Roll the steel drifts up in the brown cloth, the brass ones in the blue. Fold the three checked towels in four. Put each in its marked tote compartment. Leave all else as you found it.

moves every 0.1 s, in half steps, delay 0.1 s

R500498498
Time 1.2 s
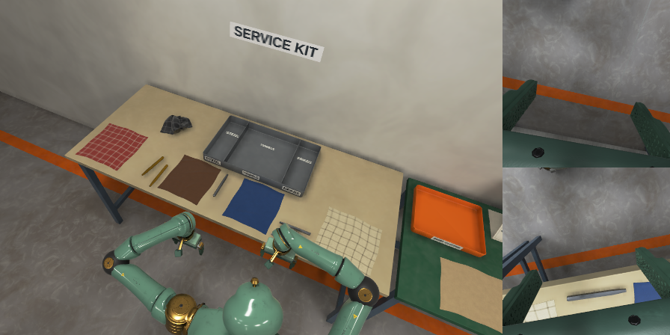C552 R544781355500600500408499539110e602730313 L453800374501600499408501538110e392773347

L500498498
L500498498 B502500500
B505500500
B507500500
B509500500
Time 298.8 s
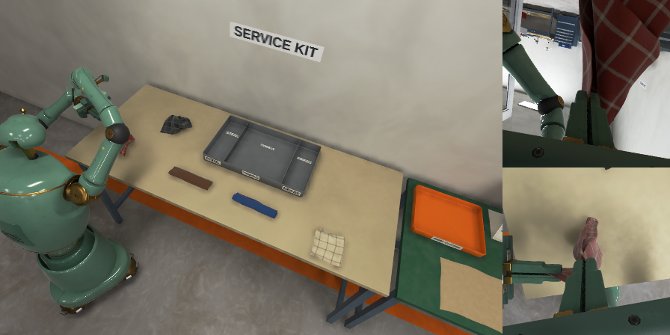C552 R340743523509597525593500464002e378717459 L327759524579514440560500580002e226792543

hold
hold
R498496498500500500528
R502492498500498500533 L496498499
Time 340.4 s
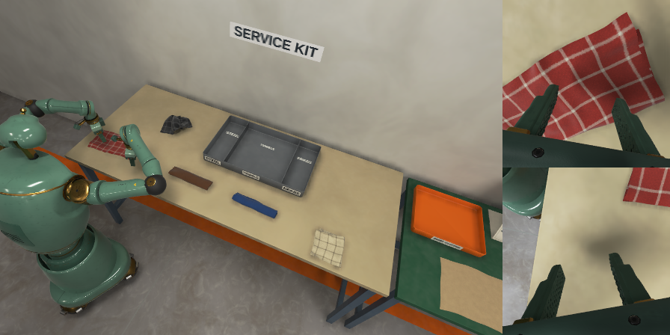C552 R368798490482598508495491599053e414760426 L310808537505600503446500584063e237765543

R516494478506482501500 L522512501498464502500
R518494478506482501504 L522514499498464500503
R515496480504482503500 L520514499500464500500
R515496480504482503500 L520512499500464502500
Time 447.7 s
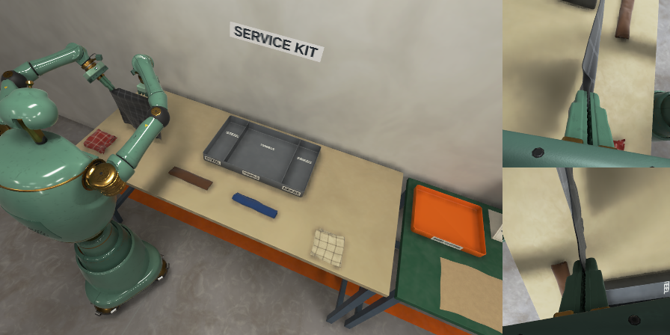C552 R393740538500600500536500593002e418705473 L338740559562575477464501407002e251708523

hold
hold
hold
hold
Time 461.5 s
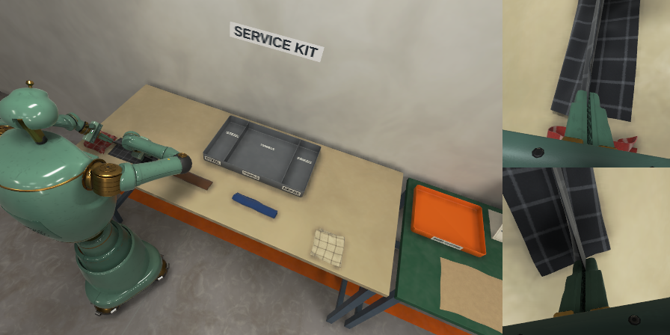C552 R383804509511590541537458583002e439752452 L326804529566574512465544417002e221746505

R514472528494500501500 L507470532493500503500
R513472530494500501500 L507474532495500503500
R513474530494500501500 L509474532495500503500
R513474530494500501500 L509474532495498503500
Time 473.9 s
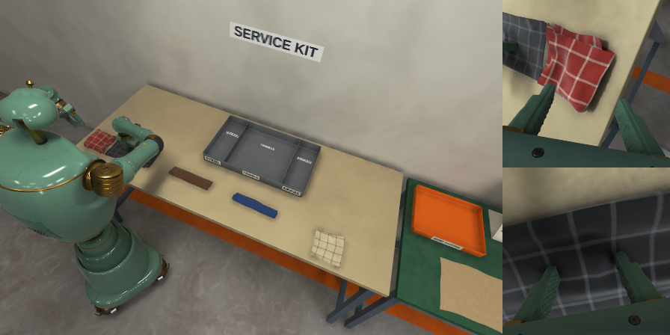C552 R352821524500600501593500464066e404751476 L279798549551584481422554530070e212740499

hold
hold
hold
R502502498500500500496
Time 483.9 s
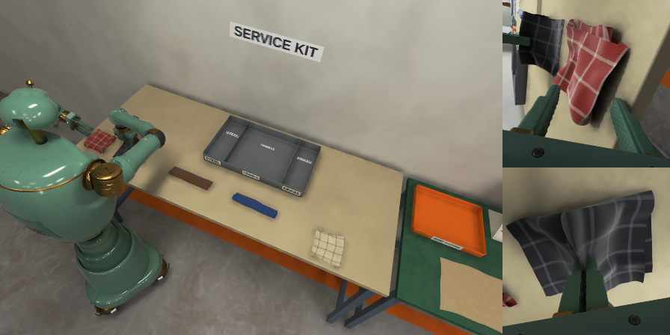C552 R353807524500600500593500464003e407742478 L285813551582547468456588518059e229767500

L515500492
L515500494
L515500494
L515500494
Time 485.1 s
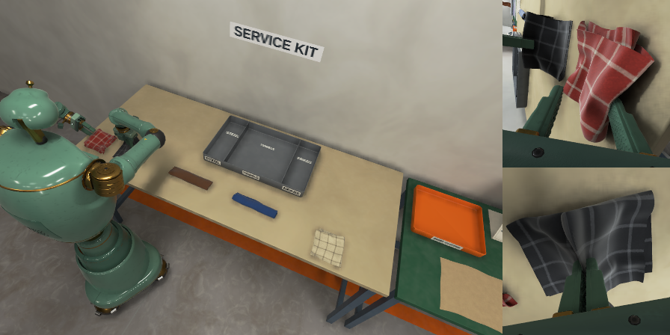C552 R353807524500600500593500464003e407742478 L293812548582548468456588517053e229768498

L509504497
L509504497
L507502497
L505502497
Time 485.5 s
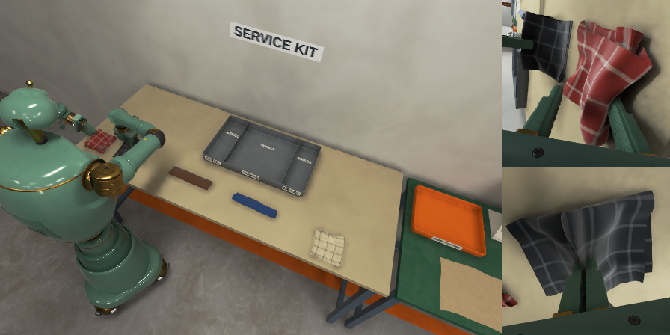C552 R353807524500600500593500464003e407742478 L295812547582547468456588517053e229769498

hold
hold
hold
L494498501500500500493
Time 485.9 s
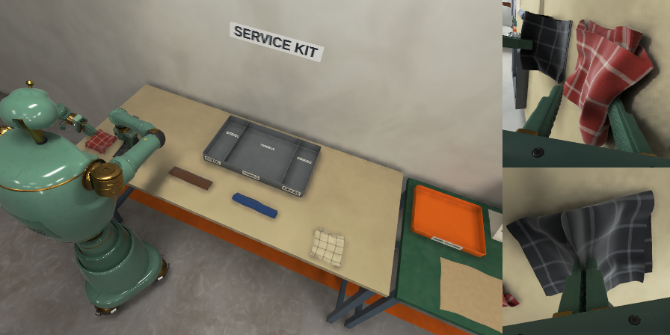C552 R353807524500600500593500464003e407742478 L296813547582547468456588517053e229769497

L489496502500500500488
L487496504
L487498504500500500495
L487498504
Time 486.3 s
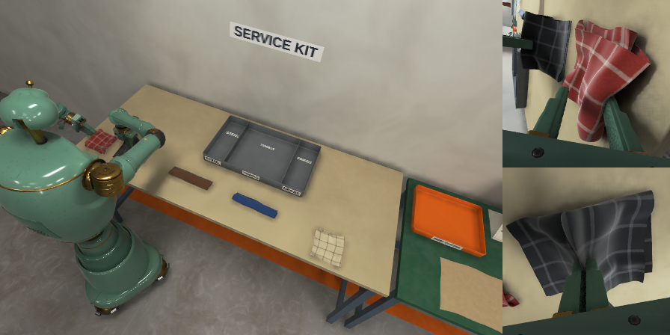C552 R353807524500600500593500464003e407742478 L294812548582547468456588517036e229769498

L487498504
hold
hold
hold
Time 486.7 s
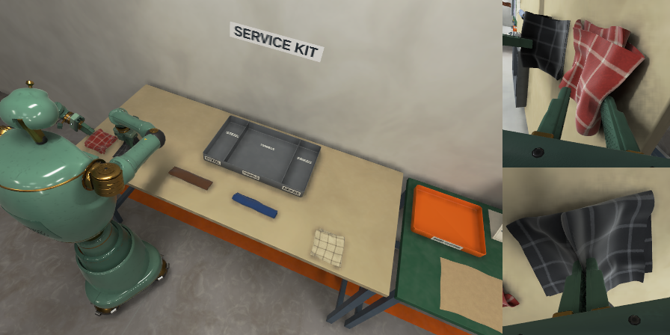C552 R353807524500600500593500464003e407742478 L292812549582547468456588517036e229768498

hold
L498502500500500500491
L496506499500500500482
L496508499
L496510499500500500491
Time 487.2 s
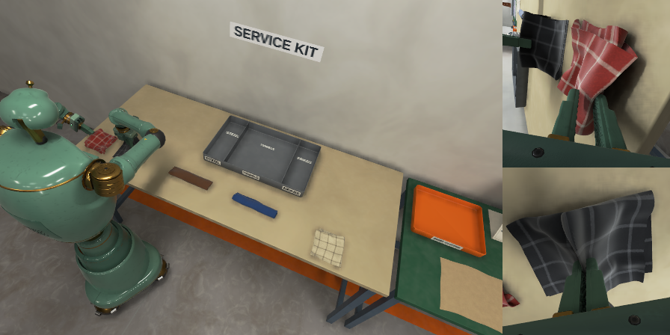C552 R353807524500600500593500464003e407742478 L291813549582547468456588517018e229768498

L498510502
L498508502500500500495
L496508499
L496508499
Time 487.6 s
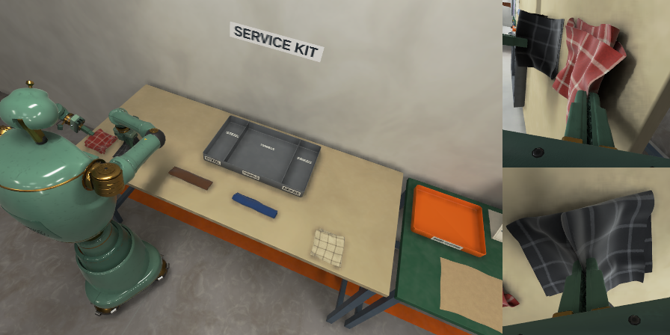C552 R353807524500600500593500464003e407742478 L290815549582547468456588517002e231769499

hold
hold
hold
L491500503
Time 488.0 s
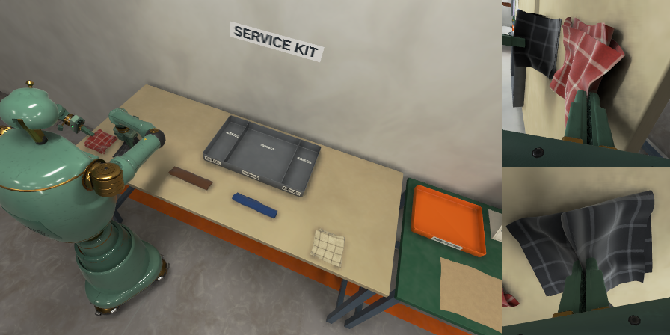C552 R353807524500600500593500464003e407742478 L290816549582547468456588517002e231769499

L483500505
L479500507
L479500507
L479500507
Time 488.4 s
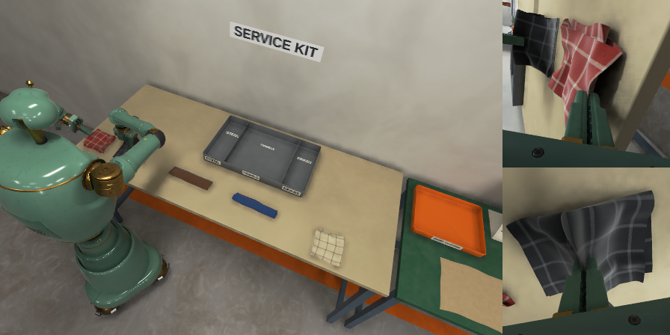C552 R353807524500600500593500464003e407742478 L286817551582547468456588517002e231769500

L479500507
L479500507
L479498507
L479500507e509502506
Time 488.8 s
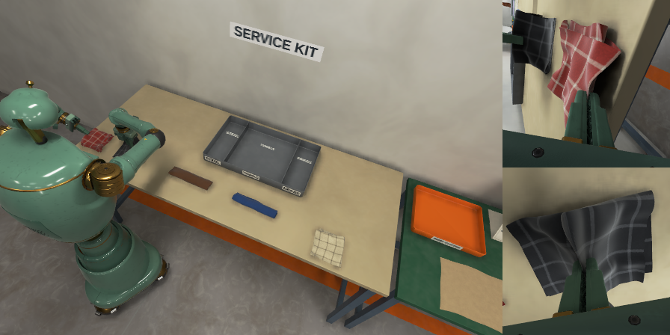C552 R353807524500600500593500464003e407742478 L282817552582547468456588517002e232767501

L479500505e511504506
L481502505e511500506
L481500507e511498510
L481502505e513496510
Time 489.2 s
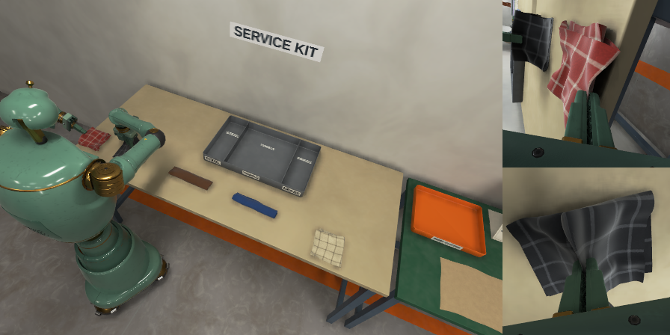C552 R353807524500600500593500464003e407742478 L277817554582547468456588517002e234767502

L481502505e512494512
L481500507e514492514
L481500507e516492515
L481500507e518488517
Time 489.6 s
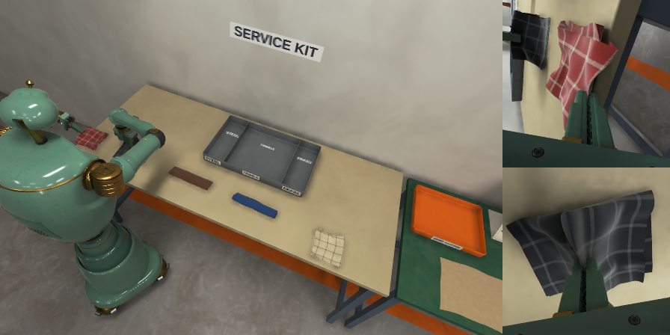C552 R353807524500600500593500464003e407742478 L273818555582547468456588517002e237766505

L481502503e517486519
L489500502
hold
hold
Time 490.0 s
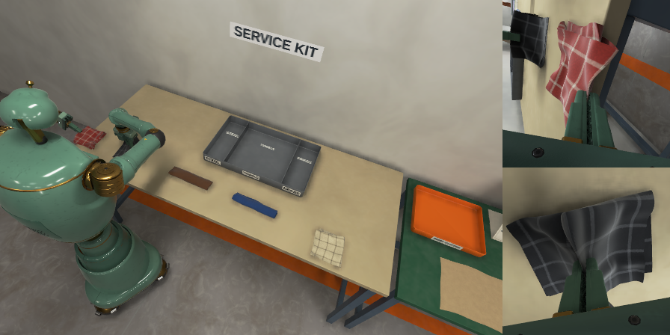C552 R353807524500600500593500464003e407742478 L270818556582547468456588517002e240764509

hold
hold
L502498498500500500509
L505496497500500500520
L505496497
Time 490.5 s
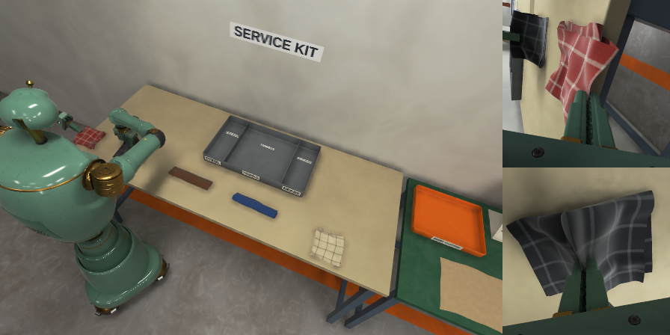C552 R353807524500600500593500464003e407742478 L270818556582547468456588517011e240764509

L505496497500500500520
L511498496
L515502494500500500520
L519504493
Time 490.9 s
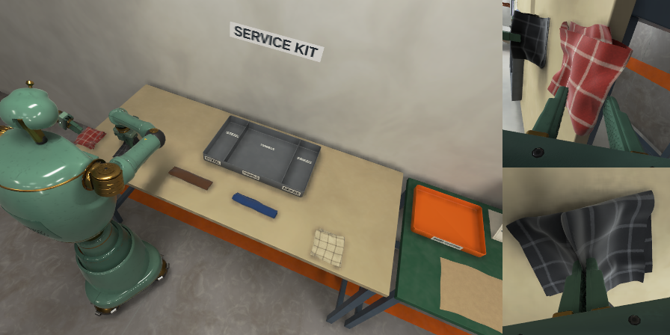C552 R353807524500600500593500464003e407742478 L271817556582547468456588517042e238766506

L519504493500500500510
L519504493
L519506493500500500510
L519506493
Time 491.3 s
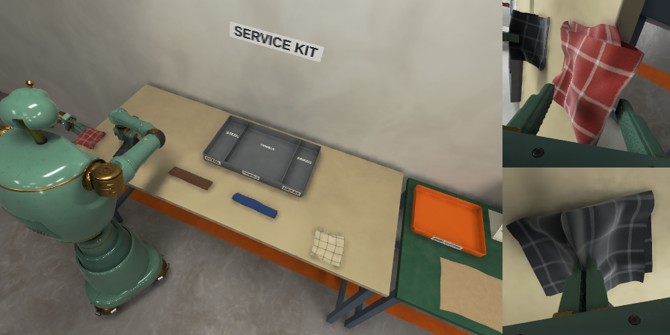C552 R353807524500600500593500464003e407742478 L276818554582547468456588517072e237768504

L519506493
L513504494
hold
hold
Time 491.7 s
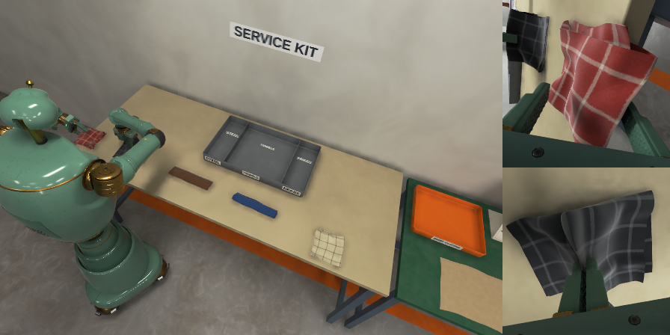C552 R353807524500600500593500464003e407742478 L279820553582547468456588517082e237770502

hold
L498494500500500500487
L498490500500500500474
L498488500
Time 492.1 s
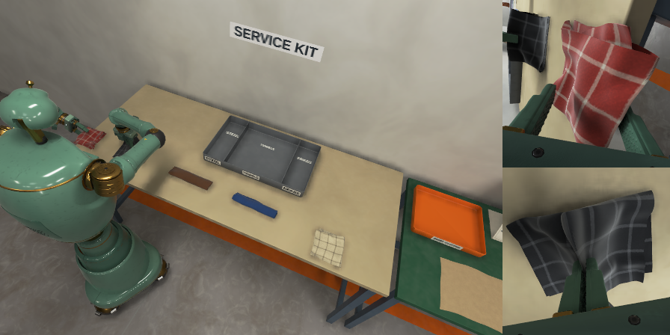C552 R353807524500600500593500464003e407742478 L279819553582547468456588517057e237770502

L498488500500500500474
L496490501
hold
L498496498
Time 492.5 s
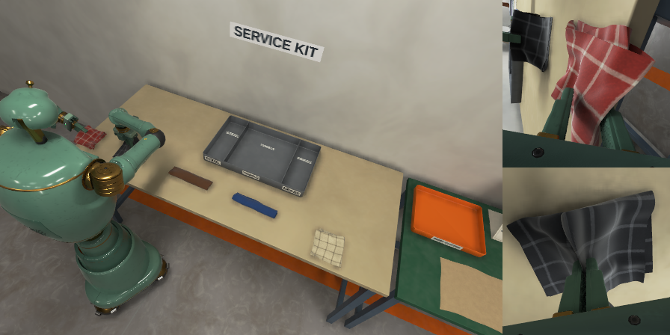C552 R353807524500600500593500464003e407742478 L278817554582548468456588517030e236769502

hold
hold
hold
L500500500500500498492
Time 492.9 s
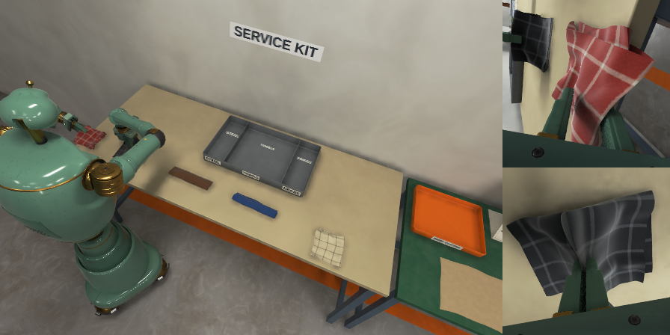C552 R353807524500600500593500464003e407742478 L278817554582547468456588517030e236769502

L498502500500500500485
L498504500
L498504500500500500492
L498504500
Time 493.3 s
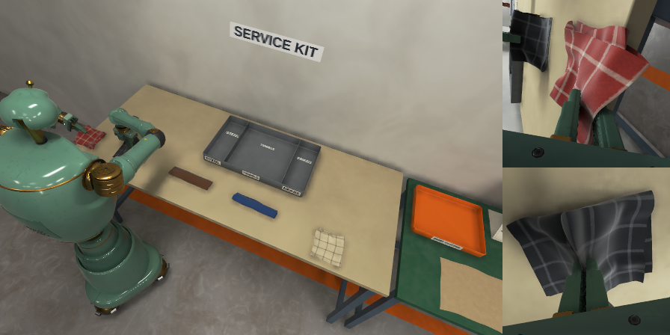C552 R353807524500600500593500464003e407742478 L278818554582547468456588517005e236769502

L498504500500500500495
L498504500
L498504500
hold
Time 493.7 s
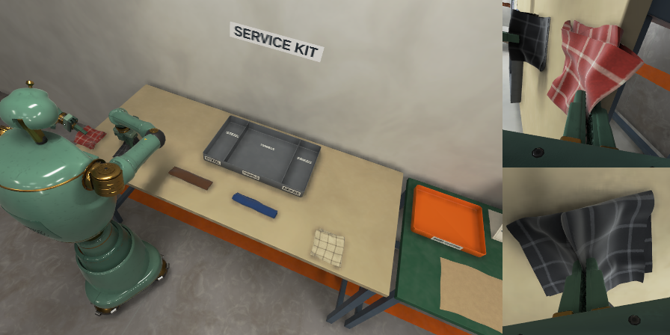C552 R353807524500600500593500464003e407742478 L277819554582547468456588517004e237769503

hold
hold
R498488498 L502486498502498502500
R500476498 L504474499503500505500
R500472500 L505470497503500505500
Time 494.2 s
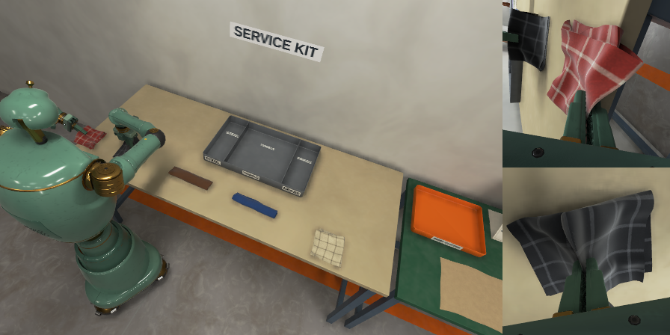C552 R352806524500600500593500464003e407742478 L278818554582548469455588517004e236769502

R500472500 L505472497501500504500
R500472500 L505472497501500506500
R500472500 L507470497501500506500
R500472498500500502500 L509466495503500505500
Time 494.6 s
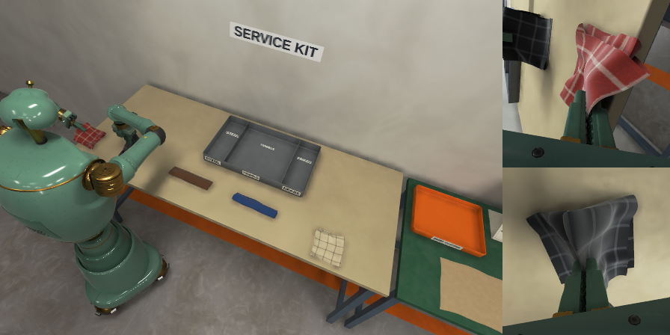C552 R353800524500600501593500464003e408738478 L279812553580552469451585519004e231768499

R502470498501500506500 L513462494503500505500
R502472498501500506500 L515460492503500507500
R502472498501500506500 L515458492501500506500
R500470498503500507500 L515458494501500506500
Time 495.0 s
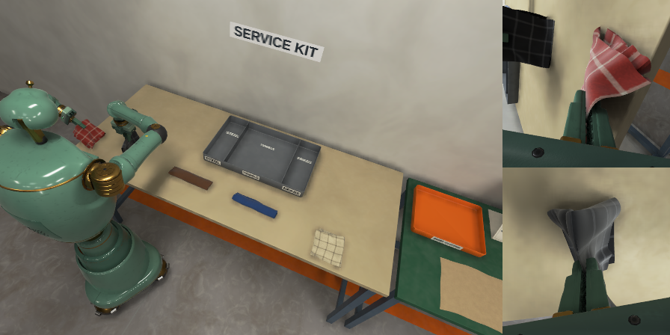C552 R353794524497600501593503464003e410735478 L281804552577557471447582521004e226766497

R500472498503500507500 L515458494503500505500
R502472498501500506500 L515458494503500505500
R502470498501500506500 L513460494503500507500
R505468497503500509500 L513456494e493488503
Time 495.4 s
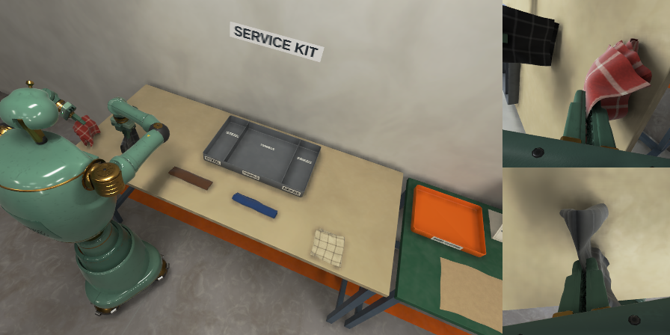C552 R353788523492600503593508465003e414733477 L285795551574560472444580522004e223763497

R507466497504502511500 L513454494500500502500
R509466497504500511500 L513454494500500502500
R509466495504500511500 L513454494502500502500
R507466495504500513500 L515454494
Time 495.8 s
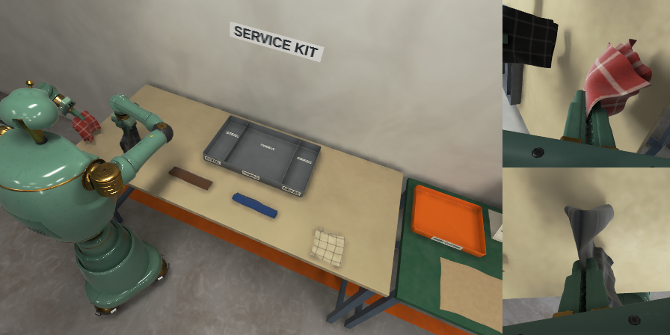C552 R354781523485599506592516465003e418730475 L288786550573563472441578522004e221759498

R507466495502500511500 L513452494500500502500
R509466497502500511500 L513452494502500502500
R507468497504500511500 L513458494
R505478497 L507474495
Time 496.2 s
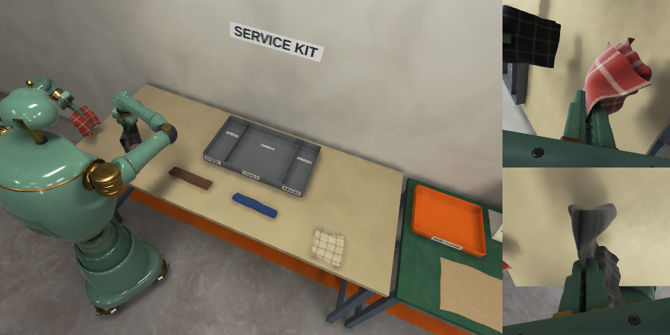C552 R356773522477597509591524465003e424729472 L291776549572564473440577523004e220755500

hold
L500498500
hold
L500500498500500502500
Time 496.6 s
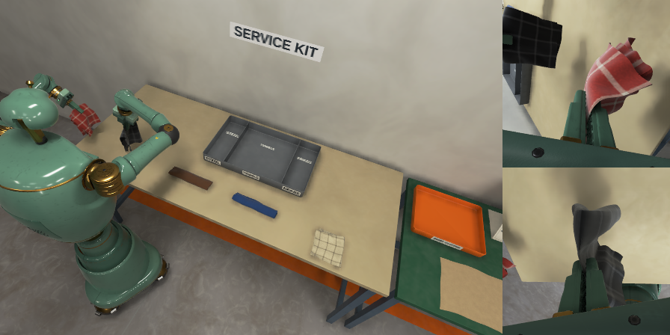C552 R357771522475596510590527466003e425728471 L292773548572564473440577523004e220754500

hold
hold
L500498500
L500498500
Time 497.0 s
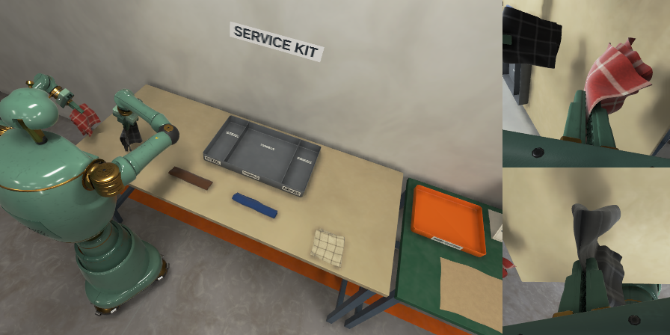C552 R357771522475596510590527466003e425728471 L292773548571565473440576523004e220754501

hold
hold
hold
hold
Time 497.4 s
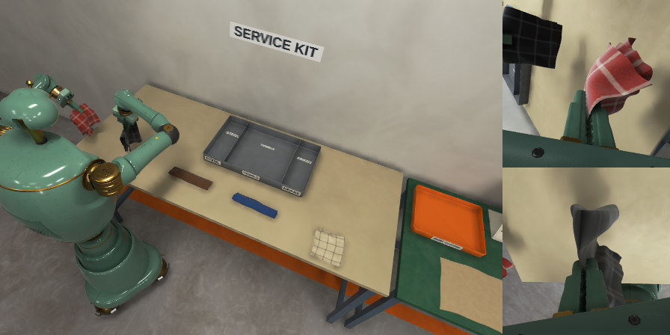C552 R357771522475596510590527466003e425728471 L292772548571565473440576523004e220754501

hold
hold
hold
hold
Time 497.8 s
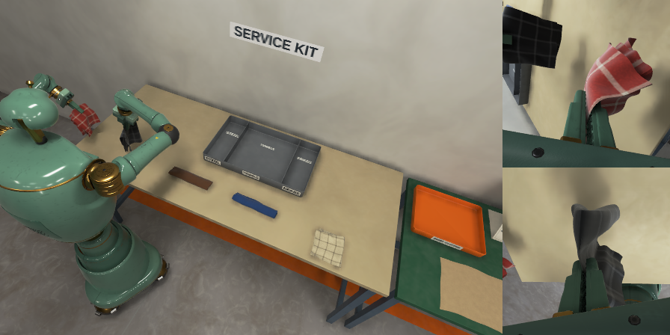C552 R357771522475596510590527466003e425728471 L292773548571565473440576523004e220754501

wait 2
B500498500
B500493500
B500486500
B500477500
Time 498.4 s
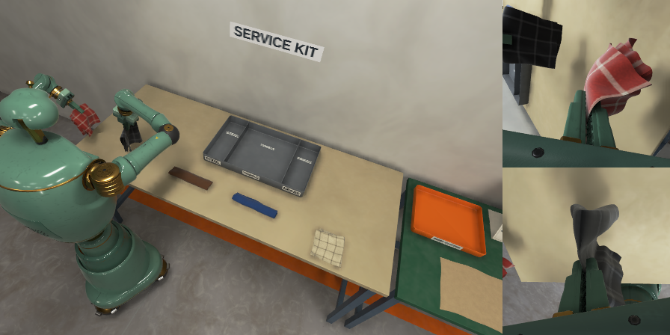C552 R357771522475596510590527466003e427728471 L292773548571564473440577523004e221754500

B500468500
B500461500
B500455500
B500448500
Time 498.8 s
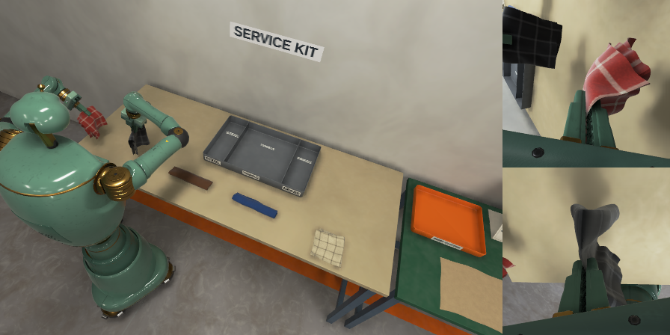C552 R370771517475596510590527466003e439728466 L305773543571564473440576523004e233754496

B500443500
B500439500
B500437500
B500435500
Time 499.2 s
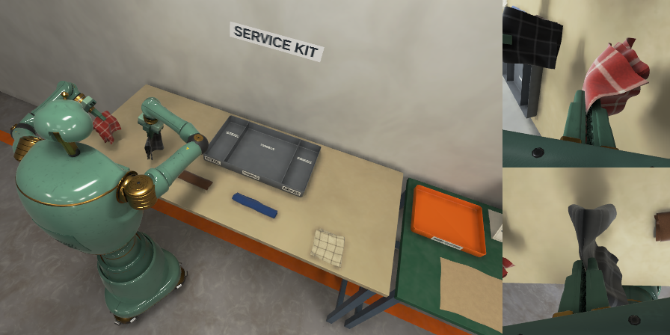C552 R393771508475596510590527466003e461728458 L328773535571565473440576523004e256754487

B500435500
B500435500
B500437499
B500441499
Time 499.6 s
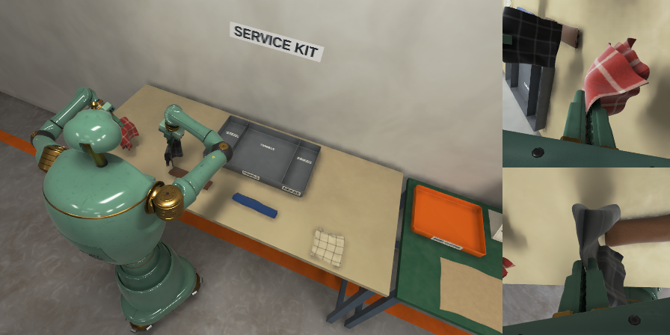C552 R419771498475596510590527466003e488728447 L354773524571565473440576523004e282754477

B500446500
B500451500
B500457500
B500464500
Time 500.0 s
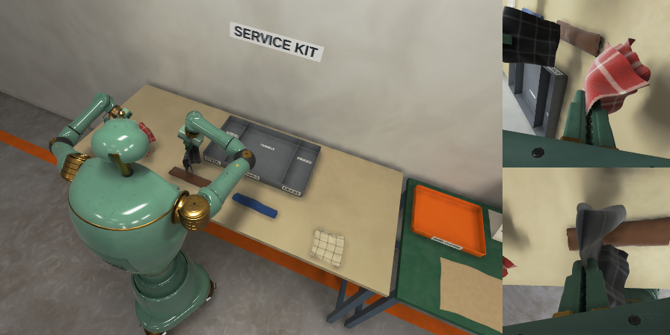C552 R442771489475596510590527465003e511728439 L377772516571565473440576523004e305754468

B500472500
B500480500
B500489500
hold
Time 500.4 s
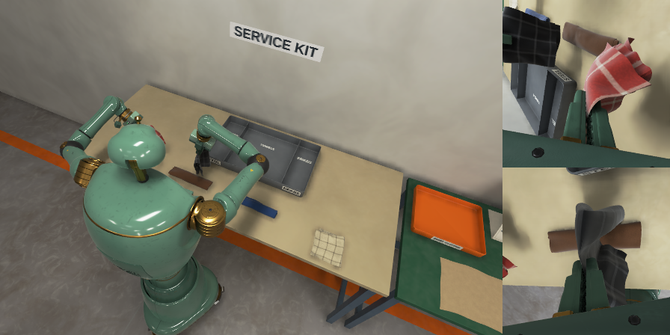C552 R454771485475596510590527465003e522728434 L389772511571565473440576523004e317754464

hold
hold
hold
hold
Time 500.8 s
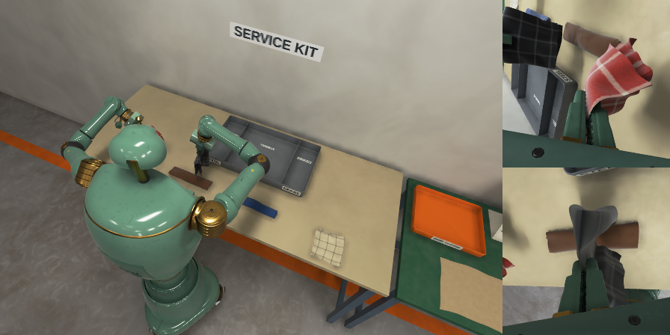C552 R454771485475596510590527465003e523728434 L390773511571564473440576523004e318754463

hold
hold
hold
hold
